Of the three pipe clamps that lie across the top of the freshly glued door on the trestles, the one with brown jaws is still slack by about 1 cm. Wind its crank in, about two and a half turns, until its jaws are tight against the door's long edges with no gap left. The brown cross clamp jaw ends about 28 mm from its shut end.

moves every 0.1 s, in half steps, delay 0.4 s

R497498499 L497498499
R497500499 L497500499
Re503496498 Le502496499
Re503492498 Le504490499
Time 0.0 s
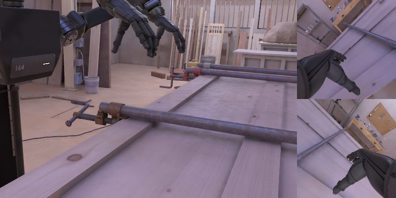C514 R495515433500600500591500458081t513490603i518589604m503590605r489590602l476588586e406470406 L521522526500600500409500542081t513510603i518411604m503410605r489410602l476412586e474482608

Re505484497 L498500501e504482499
Re507480496 Le504478499
Re508474494 Le506472501
Re508470494 Le507470500
Re510468493 Le507466500
Re510468493 Le509464499
Re513466494 Le509462499
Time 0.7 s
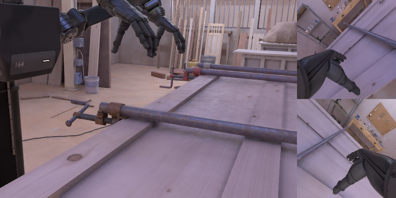C514 R495515433500600500591500458081t513490603i518589604m503590605r489590602l476588586e406467406 L521522526499600500409500542081t513510603i518411604m503410605r489410602l476412586e474480608

Re511466495 Le508462497
Re511468495 Le509464496
Re511472495 L497498499e509468496
Re509476496 Le508472497
Re509480496 Le507476496
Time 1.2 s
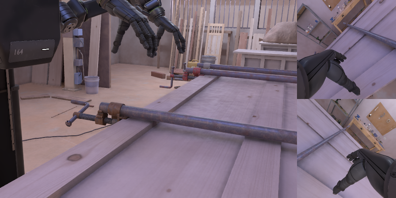C514 R495515433500600500591500458081t513490603i518589604m503590605r489590602l476588586e408461404 L521522526500600500409500542081t513510603i518411604m503410605r489410602l476412586e476473608

hold
R498496501e504490499 L497496499e503486498
hold
hold
R497498499
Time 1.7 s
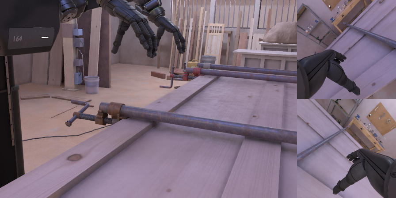C514 R495515433500600500591500458081t513490603i518589604m503590605r489590602l476588586e410455403 L521522526499600500409500542081t513510603i518411604m503410605r489410602l476412586e477466608

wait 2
R497502509496486498500t500504501i500496501m500496500r500496500l500497502 L489508495493514497500t500496501i500504501m500504500r500505500l500503502
R499506520489472495500i500495501m500495500r500495500 L479520490488528496500t500490501i500510501m500510500r500510500l500507504e492540524
R500512532487460494500t500504501i500494501m500495500r500495500l500497502 L466534485484540494500t500489501i500513501m500512500r500512500l500509504e487558535
R502514539484456494500t500504500i500497500m500499500r500496500l500497502 L456542484481544493500t500488500i500512500m500512500r500512500l501510504e485562532
R503520548484456494500t500512502i500495501m500498500 L441550484481544493500t500495500i500501500m500501500r500505500l501505502e481556532
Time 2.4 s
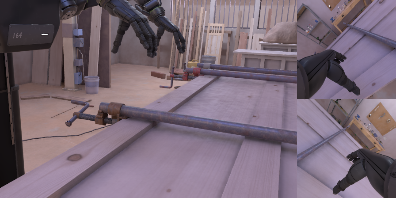C514 R495515433500600500591500458081t513490603i518589604m503590605r489590602l476588586e410453403 L521522526499600500409500542081t513510603i518411604m503410605r489410602l476412586e477465608

R504524553484456494500t500502500i500499500m500498500 L430554485481544493500t501479499i500509500m500506500r500505500l500504501
R503528558484456494500t500508501i500496500m500497500 L416556486481544493500t500497500i500503500m500504500
R504530560485456496500t501518500i500490500m500494500 L410556491479544495500t500485499i500508500m500506500r500502500
R505532564486456493500t500496499i500502499m500499500 L405556494479544495500t499507500i500498500m500501500
R506534563487456494500 L401554499479544495500
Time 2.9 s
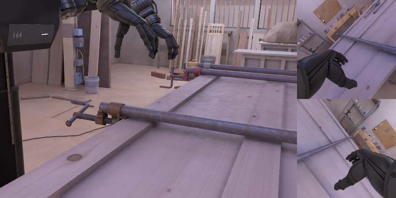C514 R495518439504600491598494482072t513498605i518581606m503584605r490583602l476583588e411454403 L515529523502599489422508563058t513496605i518426606m503424605r490425602l477424591e474474614

R505534562486456493500e534512518 L399552500481544493500e464538529
R506536559487456494500 L398550503482544495500e465534526
R506538559484456494500 L398548506482544495500
R505540557484456494500 L399546508482544495500
R505538550487460494500 L406542508482540495500
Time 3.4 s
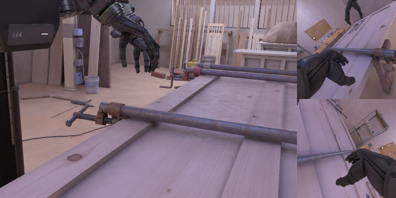C514 R497524451513598483598490515066t513502605i518579605m503581605r490582602l476583589e417457406 L497540520502597475446522581048t512489605i518429606m503429605r490428602l477426591e468483621

R505536543489464495500 L413536507485536496500
R503534537491468497500 L425532507486532497500e497508502
R502530528492474496500 L436526505489526498500e500508500
R500526522492478496500e512514504 L447522504492522498500e498510501
R501522519493480497500e517510510 L453516505492520498500
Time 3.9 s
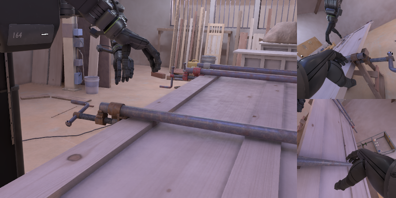C514 R499532463523595477588490546072t513497604i518581605m503581605r490582602l476583589e425460410 L477550521497593463475535590052t512493605i518428606m503428605r490428602l477426591e461489625

R502520518493480497500e517508510 L455514504492520498500
R503524519493478497500e518510512 L448516506489524498500
R502536521491472497500e521520513 L435524507487530494500
R502546521487464494500e522522514 L426526511483536492500
R502548518486458493500 L424526512480540492500
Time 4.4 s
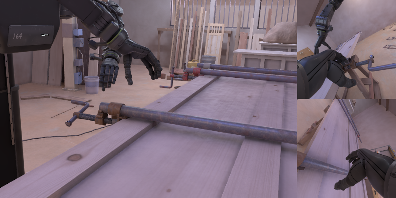C514 R500538469530593476578491562072t513497604i518581605m503581605r490582602l476583589e429464413 L464556522492590457492542590052t512493605i518428606m503428605r490428602l477426591e460491626

R503546512486456493500 L428526512481542493500
R502538506484456494500 L440522511481544493500
R500530500487462494500 L453518510484540494500
R497518499491474497500
L485504503
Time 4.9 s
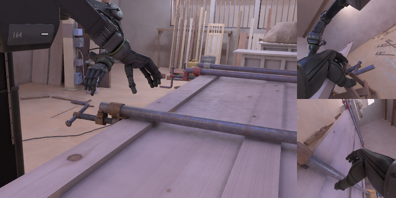C514 R502546474537590477562495578072t513497604i518581605m503581605r490582602l476583589e433467416 L452560524485586452513550586052t512493605i518428606m503428605r490428602l477426591e459494626

L493502500500504500500
L496500501
hold
hold
hold
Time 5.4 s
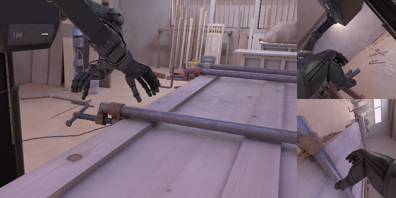C514 R502552475546587479542500591072t513497604i518581605m503581605r490582602l476583589e435468418 L443563526477582447534557575052t512493605i518428606m503428605r490428602l477426591e461498624

L496498498
R496496498
hold
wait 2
R489512502t500502500i500496500m500498500r500499500 L487516492t500499500m500502500r500502500l500503500e503520493
R483528507t500508500i500491500m500493500r500493500l501496502 L477534484t500493500i500506500m500507500r500507500l500508500e504540488
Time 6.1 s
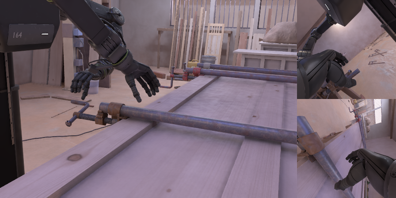C514 R502552475546587479542500591072t513497604i518581605m503581605r490582602l476583589e435468418 L443563526476582448534557575052t512493605i518428606m503428605r490428602l477426591e461498624

R481548508t500513500i500486500m500488500r500488500l501491503 L471554471t500489500i500511500m500512500r500512500l500512500e506564477
R486556504t500512500i500486500m500488500r500488500l500491503 L473562463t500489500i500510500m500511500r500511500l500506500e506576469
R491558501t500512500i500487500m500488500r500488500l500490501 L477562458t500496500m500505500r500505500l500505500e504578466
R493552500t500511500i500488500m500488500r500488500l500488500 L483556461t500496500i500504500m500502500r500502500e500570468
R496534501t500510500i500489500m500488500r500488500l500489500 L487538473t501493498i500506498m500502499
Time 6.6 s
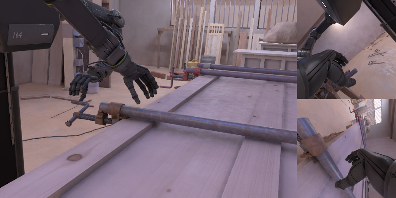C514 R501554475546587479542500591061t513502605i518575605m503577605r490578602l477580590e435469417 L441567524476582448534557574044t512489605i518432606m503433605r490432602l477432592e462500623

R496518501t500509500i500496501m500488500r500488500l500489500 Lt500498500i500501500m500501500
Rt501506499i500495499m500498499r500494500l500492500
Rt503525492i499487495m500495497
R498504497t506540481i499478491m501490495 Lt500501500
Rt507543477i499475490m501488495r500494498
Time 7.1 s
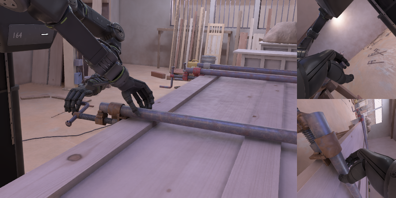C514 R500564476546587479542500591029t512517605i518559606m503559606r490558602l477562592e435481415 L437578517476582448534558574023t513478604i518443605m504442605r490440602l476439592e462515617

Rt507543477i500472489m501485495r501492497 Lt501493500i500509501m500510501r500511500l500511500
Rl500497500 Li500519494m500517492r500518493
Li500519494m501517491r501517493
Rl500498500 Li499514494m501515490r502515491
Li499510493m501511490r502511492
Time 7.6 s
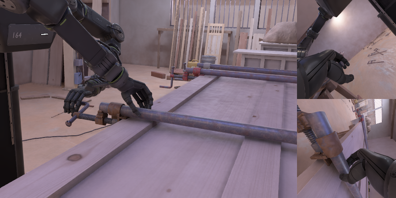C514 R499565476546586479541500591026t511520604i514559605m503559605r489555602l477556592e435482415 L437578517476582448534557575026t512480605i518441606m503442606r490441602l476440592e462516617

Li499506495m500507492
Li500504496m500503495
Li500504495m500501498
Li500504495
Li500504495
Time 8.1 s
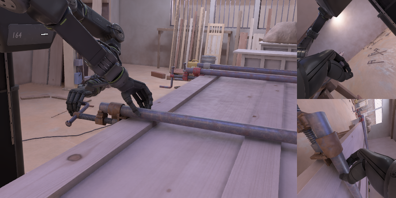C514 R499565476546586479541500591026t511520604i515558605m503558605r490555602l477553592e435481415 L437578517476582448534557575000t513474605i517465597m504467592r491466591l476450592e462516617

Li500504495
Li500504494
Li500503494
hold
L499496498
L497480492
L492462484e503492501
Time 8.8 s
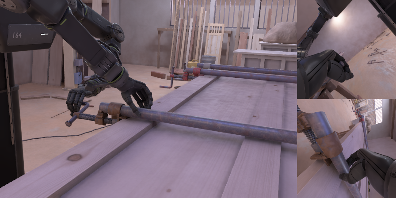C514 R499565476546586479541500591026t511520604i515558605m503558605r490555602l477553592e435481415 L437578517476582448534557575000t513475605i517470589m504468589r492468589l476450592e462516617

L482442466e512494492
L473434446
Rt508543476r500494498 L461440420t501493499
L452456400t502490498
L448486390t502487497
L448516393t503486496
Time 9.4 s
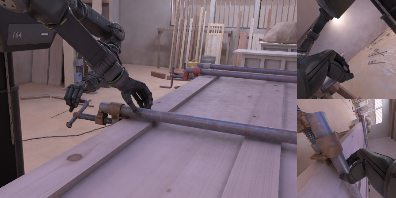C514 R499565476546586479541500591026t511519604i515558605m503558605r490554602l477553592e435481415 L436572514476582448534557575000t513476605i517470588m504468588r492468589l476450592e463515617

L454552406t503486496e538560366
L460580419t502488496e493582404
L471602442t502489497
L483612468499500498500t502490498
L500618500t501495499
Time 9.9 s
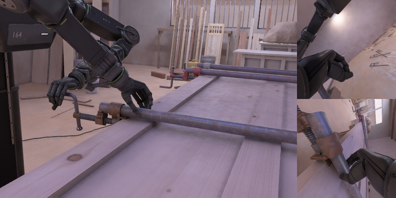C514 R499565476546586479541500591026t511519604i515558605m503558605r489554602l477553592e435481415 L427568493476582447534558574000t514472605i517468588m504468588r492468589l476450592e480517595

L516618530t500499500e358590576
L530606566t500499500e364560589
L541586590t500499500l501500500
L551552608500498500500
R499502498 L554522613i499503498
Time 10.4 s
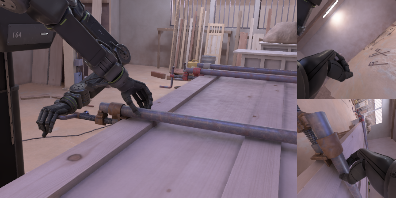C514 R499565476546586479541500591026t512520604i515558605m503558605r489554602l477553592e435481415 L423588484476581447535558574000t513473605i517468589m504468588r492468589l476450592e471537585

L552484610i499506496l501501500
L549454602i498508494e503426580
L540422584i498509492l500501500e519412574
L530400562i499509490l499500500e526408564
L516384530i500509489e531414549
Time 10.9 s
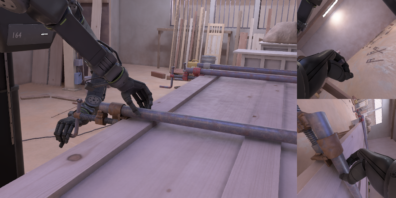C514 R499565476546586479541500591026t512520604i515558605m503558605r489554602l477553592e435481415 L431602503476582448534557574000t513475605i517469588m504468588r492468589l477450592e450542602

L502378503i501507489
L485382471i502505491
L473394446t502493499i502504493
L462418422t503485497i500500499
L458442408500500500500t503478494i499499502
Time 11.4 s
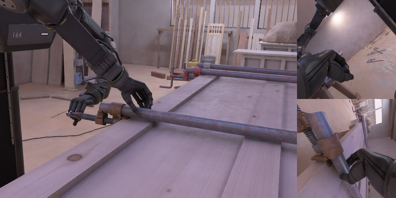C514 R499565476546586479541500591026t512520604i515558605m503558605r489554602l477553592e435481415 L438584517477582448535557574000t512479606i516474586m504468588r492468589l477450592e452525617

L453470404t504474491i499499502
L454494406t504475490
L453518409t504476490
L458548412t504477491
L464576421t504480494
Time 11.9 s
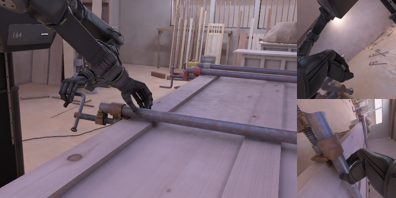C514 R499565476546586479541500591026t512520604i515558605m503558605r489554602l477553592e435481415 L433567505477582448534557575000t514474605i517471586m504468588r492468589l477450592e462520614

L472598440t504482496
L480612463500500500500t504485498
L495620496t503491498
L516620528t501497499
L537608562t501500499
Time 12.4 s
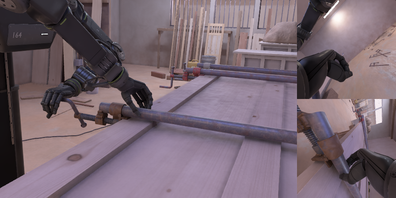C514 R499565476546586479541500591026t512520604i515558605m503558605r489554602l477553592e435481415 L425574487476582448534558574000t513471604i517467589m504468589r492468589l477450592e464536597

L547586584t501500499
L550554604e526456521
L552522610t501498499l501500500e511456560
L552488610i499505496e503446590
L546458601i499506494l501501500e498434600
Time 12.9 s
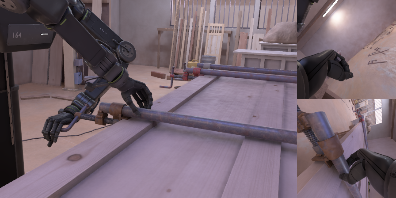C514 R499565476546586479541500591026t512520604i515558605m503558605r489554602l477553592e435481415 L426597489476581447534558574000t512474606i517469589m504468589r492468589l477450592e477533579

L539426587i499507493l500501500e493422604
L529404565i500508492e488416600
L517386537i500507492l499500500e485418585
L504380507500500500500
L489382476i500505493
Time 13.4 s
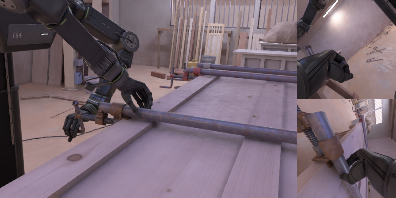C514 R499565476546586479541500591026t512520604i515558605m503558605r489554602l477553592e435481415 L436598510476582447534558574000t512476605i516471587m504468588r492468589l478450592e480523590

L474392447i500503494
L461412420t502491499i500502496
Rt509543477i501472488m500486495r500495499 L453436401t503484497i500499501
L445470390t504479496i500499502
L445502390t505477494i500500501
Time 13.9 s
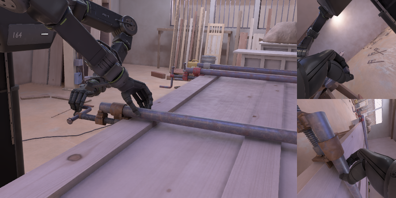C514 R499565476546586479541500591026t512520604i515558605m503558605r489554602l477553592e435481415 L438575515476582448534557574000t512480605i517474584m504468588r492468589l477450592e477507607

Ri497475490 L449536395t505477493
L456566406t505478492
Ri500473488 L466594429t505480493
Ri504470487m501487495r501495499 L478608452t504483493
L492612484t504485494
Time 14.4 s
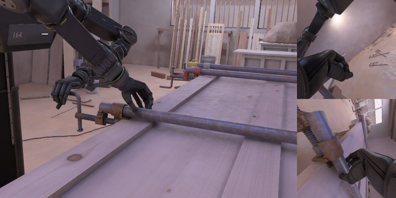C514 R500564476546586479541500591026t513519604i519558606m503558605r488553602l477553592e435481415 L429567495475582448535557574000t513472605i517469587m504468588r492468589l477450592e477518600

Rt507543477i500473489 L501606509t501496498
L511590531t500499500
L517572539t500501500
Ri501472488r501494498 L520554544l501500500
L519540543
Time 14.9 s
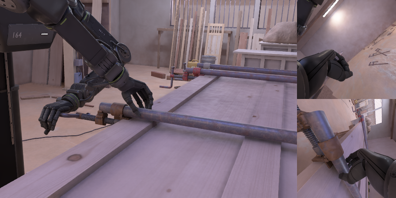C514 R500564476546586479541500591026t514520604i518558606m502558605r488553602l477553592e435481415 L425586483476582448534558574000t514471604i517467589m504468588r492468589l477450592e472536586

L517528539l501500500
L515518533i499503498l501501499
Rt506543477i499473489 Li499505496l500502499
Li498506495l500504499
Li498507494l499504500
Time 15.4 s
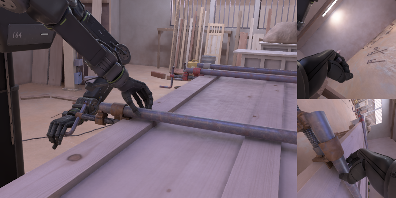C514 R500564476546586479541500591026t513520604i518558605m502558605r488553602l477553592e435481415 L428599491476582448535558574000t512475605i517470587m504468588r492468589l477449592e471536586

Li499508493l499503501
Li500508492
Li501507493l500500501
Li502506493l502499500
R498500501500500500500 Li502505494l503499499
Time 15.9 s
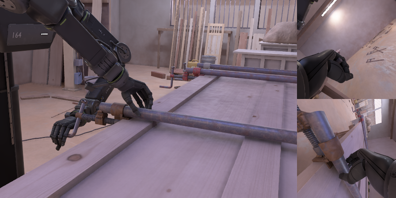C514 R500564476546586479541500591026t513520604i517558606m502558605r488553602l477553592e435481415 L429601493476582449535557575000t512476605i516472587m504468588r492468589l477451591e471535587

Li501503495l503500498
Li499502496
R498500501 Li498502497l500501498
R498498501500500500500 Li498502499l498501500
Rt505543477 Li498502500l497501501
Li498503501l496501502
Ll497502502
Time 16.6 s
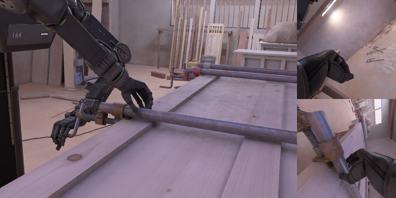C514 R500564476546586479541500591026t513520604i517558606m502558605r488553602l477553592e435482415 L429601494476582448535557575000t513477605i517472585m504468588r492468589l478450591e471535588

Rt503539482i500475490m501489496 Li500503500l500502500
Rt501517496i500489498m501495499r500498499 L495496503t501498500i500501499l501501500
Rt500499500i499500500m500501500r500501500 L487492502t501500500i500499499l501500499
R498500501i496501500r500502500l500501500 L468492507t501501500m500499500r500499500l500498500
Rt500499500i499502500m500502500r500503500l500503500 L449494517t501501500i500498500m500498501r499498501l500498500
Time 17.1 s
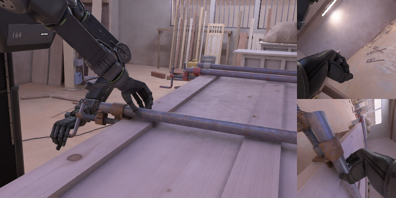C514 R500564476547586480541500591026t513520604i518559606m502558605r488553602l477553592e435481415 L429601494476582448535557575000t511477605i515472588m504468588r492468589l474450593e471535588

R497492499t500499500i499502500m500502500r500503500l500504500 L430494528t501505499i503488508m499488508r497488506l501491500
R496482501501502502500t500497499i499504499m500504500r500505500l500506500 L421490536t501509499i504475515m499478512r496478510l501488500
R493454500t500491499i499509499m500509500r500512500l500512500 L432476543t500513499i503468515m499476511r498473510l502486500
R491426501t500488500i500513500m501514500r501515500l499518500 L453462548t500516500i501467510m500476508r499475507l501484500
R482400498t500486500i500516500m501517500r501515501l500516499 L480448549t500517500i499470504m500477506r501478503l501481497
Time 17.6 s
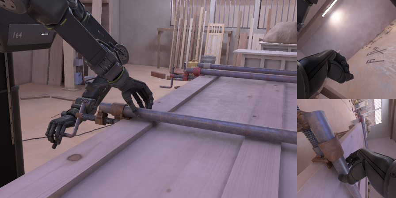C514 R500564476546586479541500591032t513516605i518561606m502560605r488555602l477555592e435481415 L424600495476582448534557574000t512478605i516470588m504467589r491466590l475448592e469536590

R470388491t500485501i500516500m501517500r501519500l501513496 L496442548t500517500i498477500m500474503r502477502l501484495
R456392481t500485499m501515500r501518500l501510496 L508440545t500514499m500478501r502479500l501488495
R446408474i500508498r500511499 L513440542i499493498m500486499r501486499
R454438478r500506499l500507497 L513454530l500495497
Rl499505497 L507474517
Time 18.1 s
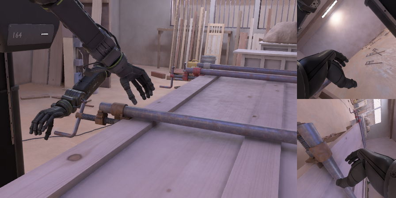C514 R498552476546587479542500591064t513502604i517578606m503578606r489574603l476576591e434472415 L413594504476582448534557574062t512500605i519422606m503429606r488428602l476422591e460536601

L502490506i500499500r500499500
R496498498
hold
Rl500503498
hold
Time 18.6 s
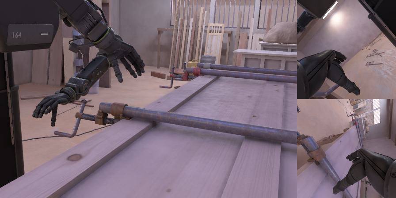C514 R490537472546586480542499591081t513490603i517586605m504590605r489590602l477585587e424456412 L415584511476582448534557574081t512510603i518411604m503411605r490410602l477414587e463527609

hold
hold
L498502501
hold
hold
hold
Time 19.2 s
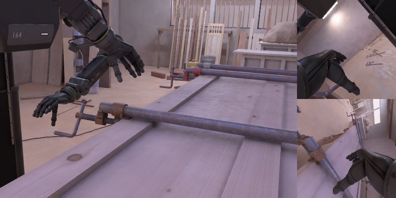C514 R490537472545587479542500591081t513489603i517586605m504590605r489590602l477585587e424455412 L416584511476582448534558574081t512510603i518411604m503410605r490410602l477414587e463526609

hold
hold
hold
hold
hold
hold
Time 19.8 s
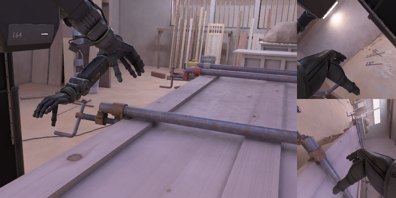C514 R490537472545587479542500591081t513489603i517586605m504590605r489590602l477585587e424455412 L416584511476582448534558574081t512510603i518411604m503410605r490410602l477414587e463526609

hold
hold
hold
hold
hold
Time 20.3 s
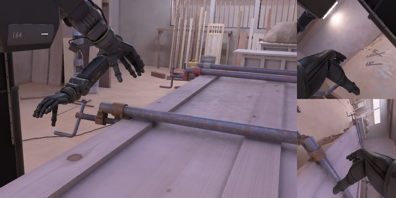C514 R490537472545587479542500591081t513489603i517586605m504590605r489590602l477585587e424455412 L416584511476582448534558574081t512510603i518411604m503410605r490410602l477414587e463526609

done
